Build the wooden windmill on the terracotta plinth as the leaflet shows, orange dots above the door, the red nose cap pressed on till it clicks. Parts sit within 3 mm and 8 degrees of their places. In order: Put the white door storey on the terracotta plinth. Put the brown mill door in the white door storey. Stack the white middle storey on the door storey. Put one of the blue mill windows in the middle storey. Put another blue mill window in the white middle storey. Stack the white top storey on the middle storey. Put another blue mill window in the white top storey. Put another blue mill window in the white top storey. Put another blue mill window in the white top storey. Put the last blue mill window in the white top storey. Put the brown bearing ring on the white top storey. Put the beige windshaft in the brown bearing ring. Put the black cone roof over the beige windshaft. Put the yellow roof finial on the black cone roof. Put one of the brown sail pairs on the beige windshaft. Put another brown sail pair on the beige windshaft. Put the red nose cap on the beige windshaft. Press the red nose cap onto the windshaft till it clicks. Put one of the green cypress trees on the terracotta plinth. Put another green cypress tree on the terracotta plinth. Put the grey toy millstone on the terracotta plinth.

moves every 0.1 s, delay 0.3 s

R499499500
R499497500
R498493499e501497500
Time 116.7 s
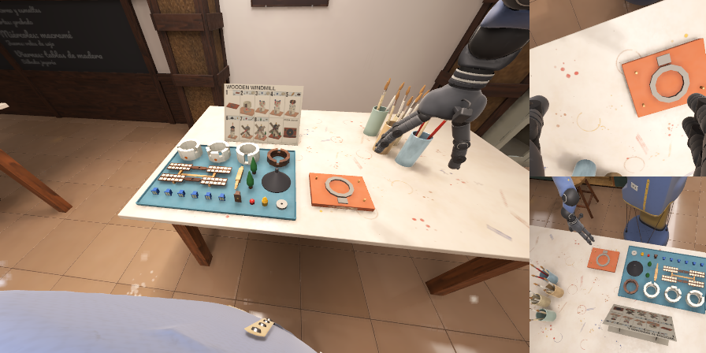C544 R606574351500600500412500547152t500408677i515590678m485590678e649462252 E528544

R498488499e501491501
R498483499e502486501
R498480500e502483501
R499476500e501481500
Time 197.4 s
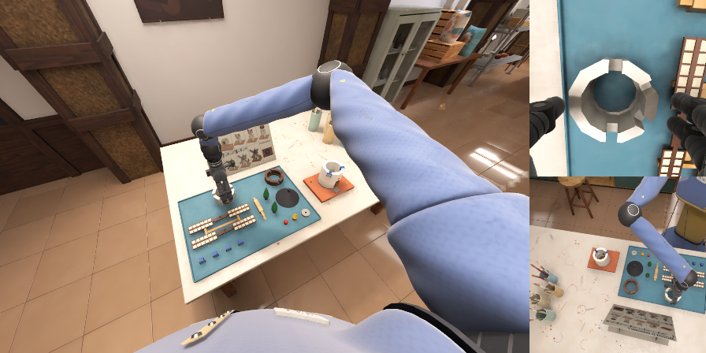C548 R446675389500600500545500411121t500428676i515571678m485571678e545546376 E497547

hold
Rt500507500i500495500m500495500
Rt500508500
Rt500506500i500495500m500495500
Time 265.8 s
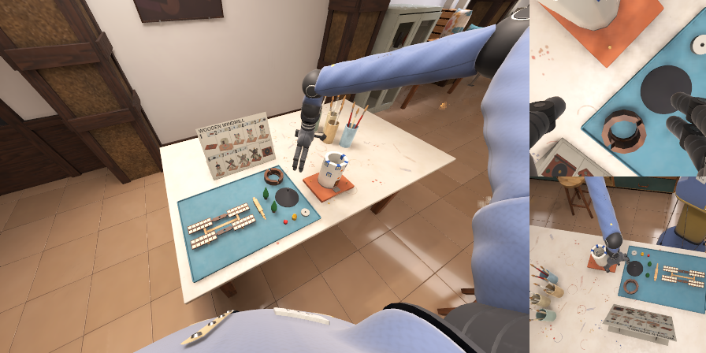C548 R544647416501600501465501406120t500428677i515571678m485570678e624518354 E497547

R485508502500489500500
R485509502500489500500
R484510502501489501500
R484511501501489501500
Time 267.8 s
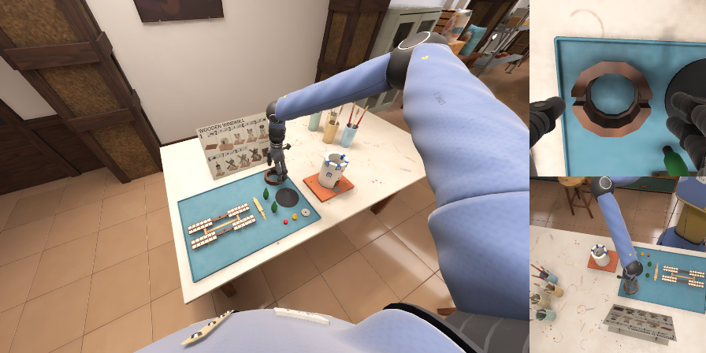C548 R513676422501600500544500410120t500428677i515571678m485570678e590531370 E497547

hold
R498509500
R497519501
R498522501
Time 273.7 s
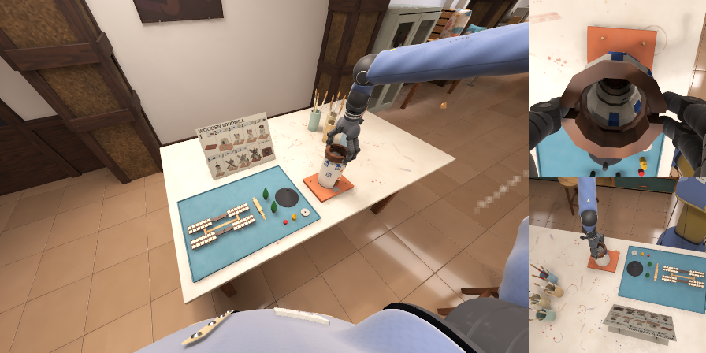C548 R587635415500600500545500411103t500432677i515558678m485558678e648509333 E497547

R502503499501501500500e504509500
R502503499e506514500
R501502499e505515501
R499501499e504513501
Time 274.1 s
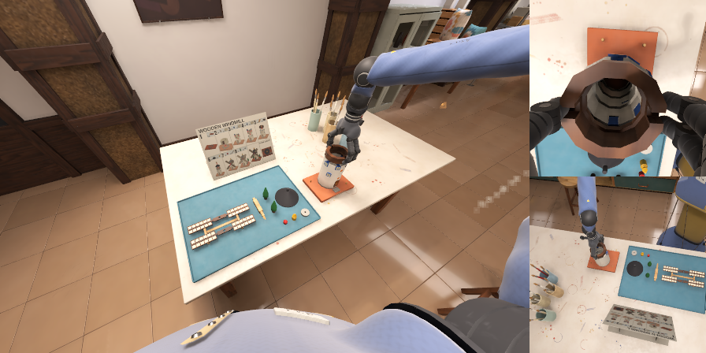C548 R588637415500600501545501411103t500432677i515558678m485558678e649510332 E497547

R499502498
R499502498
R499501498
R499501498
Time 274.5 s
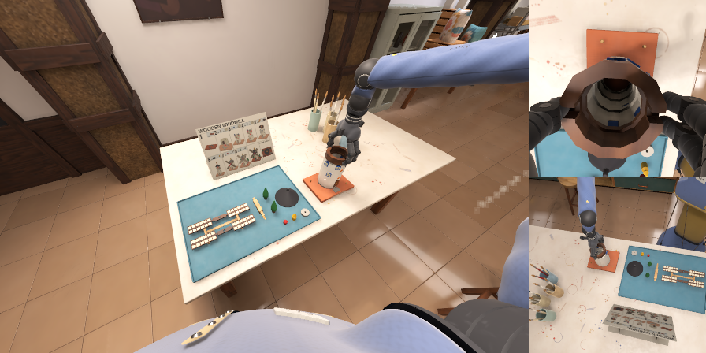C548 R588638415500600501545501411103t500432677i515558678m485558678e651515332 E497547

hold
hold
hold
Rt500512501i500490500m500491500
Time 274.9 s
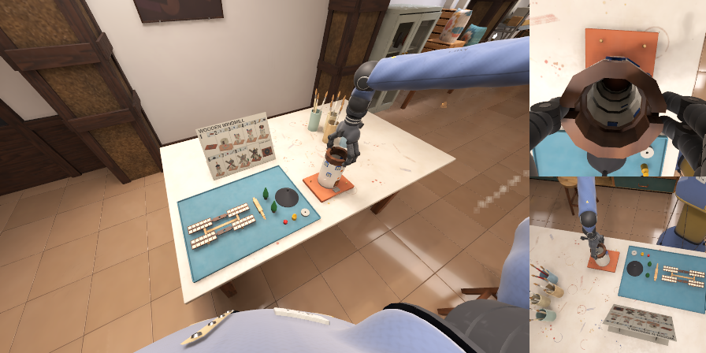C548 R589640415500600501545501411103t500432677i515558678m485558678e652516332 E497547

Rt500499500i500499500m500499500
Rt500498500i500502500m500502500
Rt500498500i500503500m500503500
Rt500497500i500504500m500504500
Rt500494500i500509500m500509500
Rt500494500i500511500m500511500
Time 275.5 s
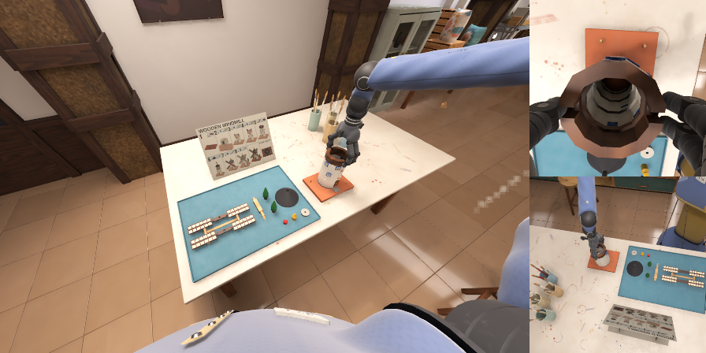C548 R588640415500600501545501411108t500429676i515559678m485560678e652516332 E497547

Rt500498500
Rt500502500
hold
hold
hold
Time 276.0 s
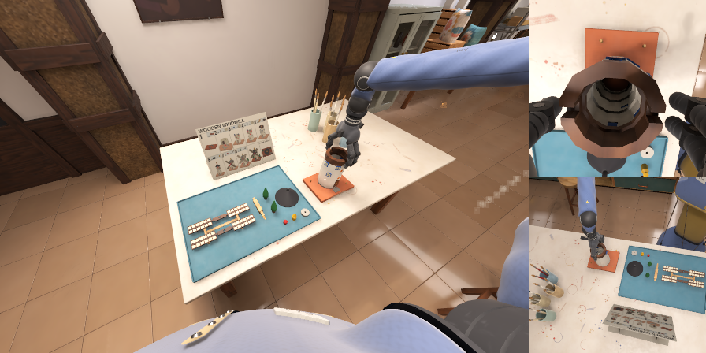C548 R589640415500600501545501411123t500424677i515570678m485570678e652516332 E497547

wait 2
R499487498
R499476498
R495470497500503500500
R490472495500507500500t500506500i500496500m500495500
R482477493500510500500t500514500i500488500m500488500
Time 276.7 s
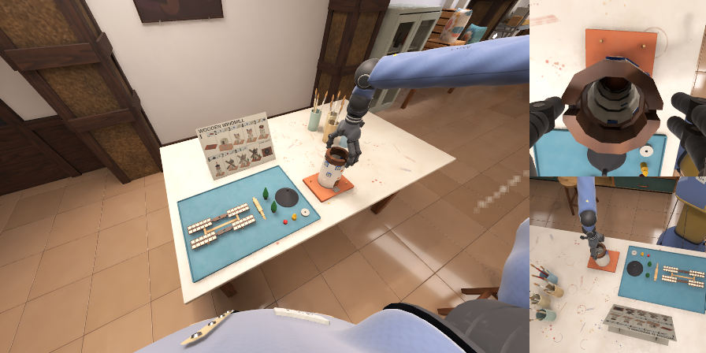C548 R589638414500600501545501411122t500427677i515571678m485571678e652515332 E497547

R474485490500513500500m500488500e492493505
R470492488499516500500i500488500m500488500
R469495487499516500500i500488500m500488500
R471498487500516500500t500503500i500488500m500488500
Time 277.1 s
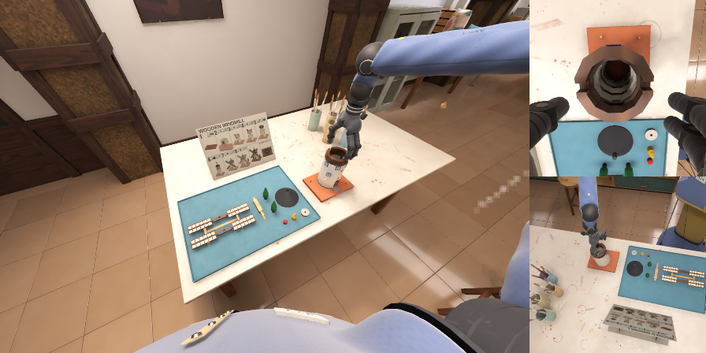C548 R583626413500600502534502406107t500435677i515564678m485564678e652511330 E497547

R473501488500516500500t500505500i500488497m500488496
R475503489500516501500t500508500i500488491m500488490
R475505489500516501500t500509500i500488486m500487484
R476506490499517500500t500510496i500488485m500488486e490505511
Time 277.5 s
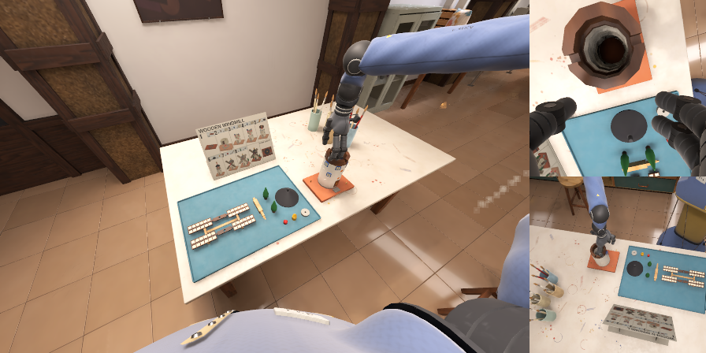C548 R571625407501600502509502400087t500441677i515551678m485550678e648510334 E497547

R477508490499517500500t500512489i500489490m500489491e489505511
R477508490500516500500t500512485i500490495m500490497
R478509490500516501500t500512486i500491499m500494499
R478509491500516501500t500510491i500494499m500495499
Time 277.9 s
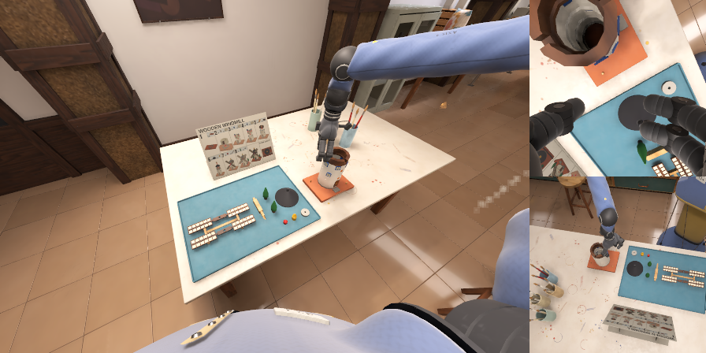C548 R560628403501600501484501401059t500452675i515534663m485534662e643511338 E497547

R478510490500516500500t500507496i500495500m500495500
R478511490500516500500t500506499
R478511491500516500500t500505500
R478511491500516501500t500505500e490509510
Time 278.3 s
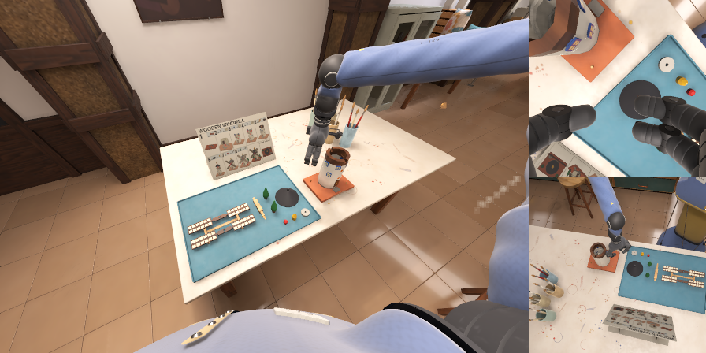C548 R551633399500600501460501408036t500467659i515525660m485526660e639514342 E497547

R478512490500516501500t500503500
R478513490500516500500t500504499i500498499m500498499
R477514490500516500500t500500499i500499500m500499500
R476515489500516500500t500502499i500497499m500497499
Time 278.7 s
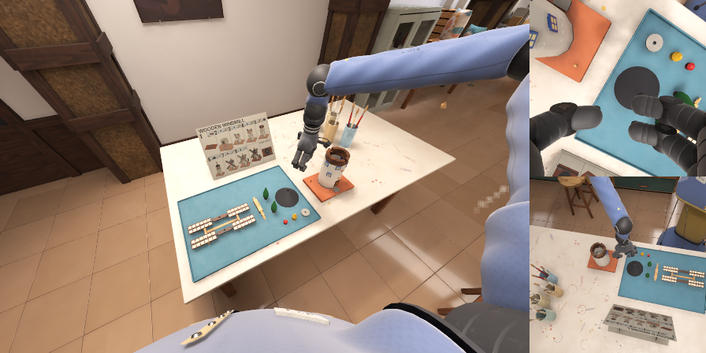C548 R543638396500600500441501419027t500473658i515523660m485522660e634518347 E497547

R474516489500516500500t500501501i500501500m500501500
R472519488500516500500i500501500e482515514
R469521487500516501500e478517515
R467523486500511501500e478519515
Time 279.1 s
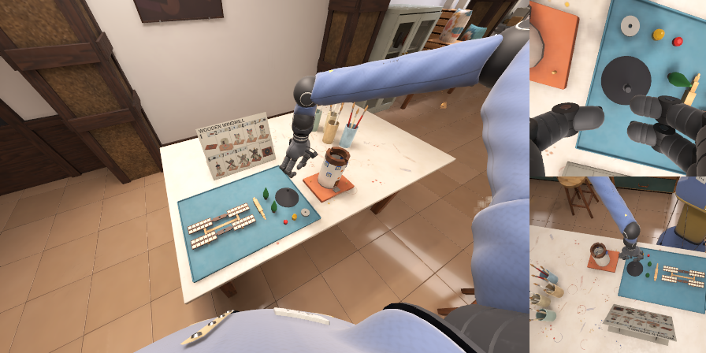C548 R532646391501600500421501439023t500475658i515521660m485521660e628523353 E497547

R465525485501505500500e474519516
R463526484
R463526484
R463527485
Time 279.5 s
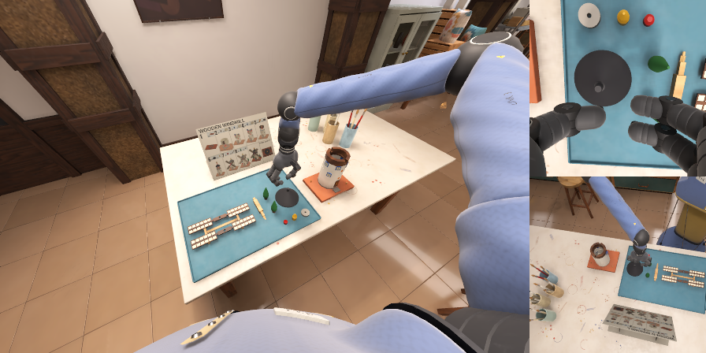C548 R519656386500600500411500455024t500476659i515522660m485522660e618529360 E497547

R464528484500500501500
R466529485e470523511
R469528486
R477524490
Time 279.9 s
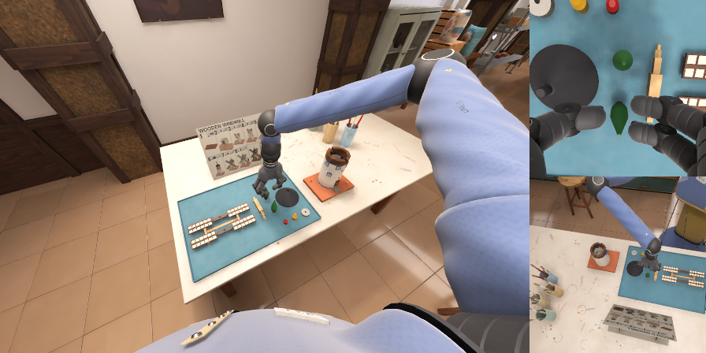C548 R505666380501600500410501456024t500476659i515522660m485522660e603538367 E497547

R485518494
R493510496
hold
hold
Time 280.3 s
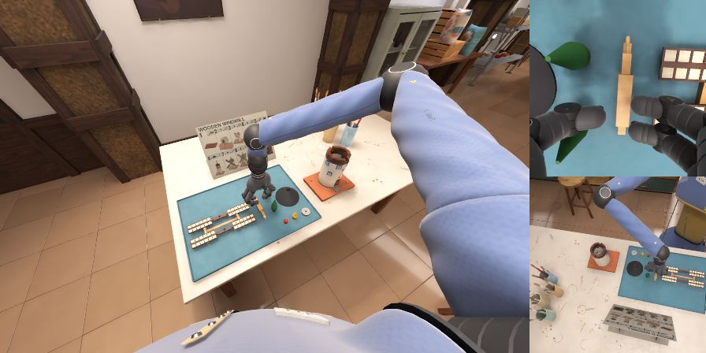C548 R492678375500600500410500456024t500476659i515522660m485522660e591546372 E497547

hold
R499499499
R498504499
R497511499
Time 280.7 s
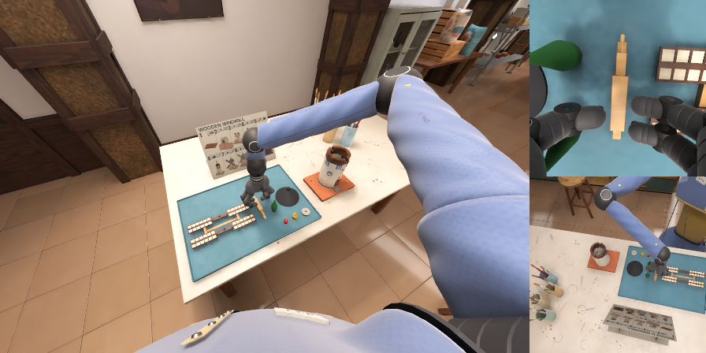C548 R491680374500600500410500456024t500476659i515522660m485522660e589548372 E497547

R497515500
R498514500
R499510499
R499503499501499500500
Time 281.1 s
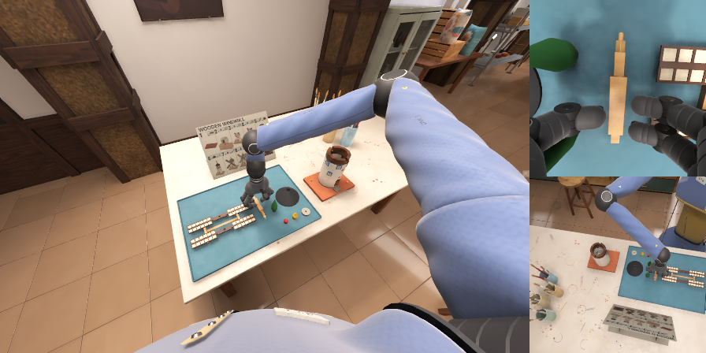C548 R490683374500600500410500456024t500476659i515522660m485522660e588550373 E497547

hold
R499498499500500500500
Rt500505500i500495500m500495500
hold
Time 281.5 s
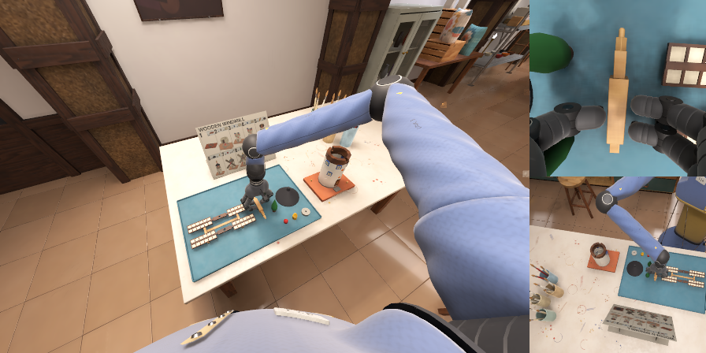C548 R490687374500600501411500455024t500476659i515522660m485522660e587553373 E497547

Rt500505500
Rt500503500i500495500m500495500
Rt500503500i500495500m500495500
Rt500503500i500495500m500495500
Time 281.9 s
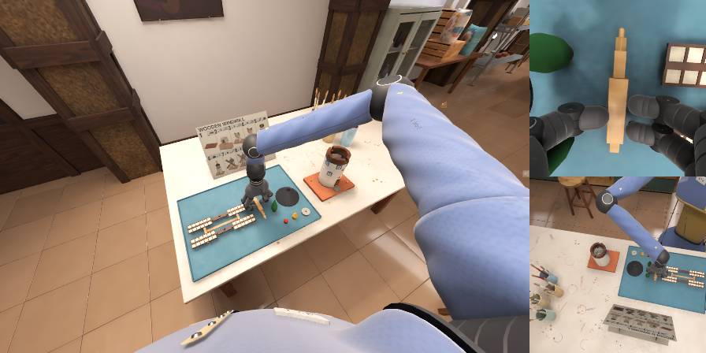C548 R490687374500600500411500455016t500480659i515518660m485519660e587553373 E497547

Rt500500498i500499499m500499499
Rt500503497i500497498m500497498
Rt500506495i500495496m500496496
Rt500507496
